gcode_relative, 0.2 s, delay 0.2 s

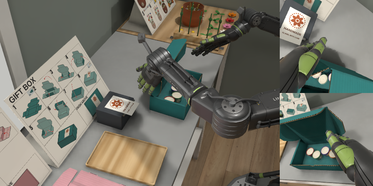R 437 -103 178, -7 82 -57, 96 -9 -25, 29, tips 56 104 74, 26 141 100, 4 153 102, -18 144 98, -40 123 85. L 599 106 211, -13 -90 -41, -62 -25 74, 28, tips 55 -104 74, 26 -141 101, 4 -153 102, -18 -145 97, -40 -123 85. Base. Camera 265 1055 948, 30 -70 -65, -91 -41 1

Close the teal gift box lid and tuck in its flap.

T1 G91 G1 X1.5 Y-10.0 Z14.7 A3.8 B6.2 C-3.5 S28.7
T2 G91 G1 X0.1 Y-0.3 Z0.0 A0.0 B0.0 C0.0 S27.3
T2 M100 (index) -0.1 2.0 2.0
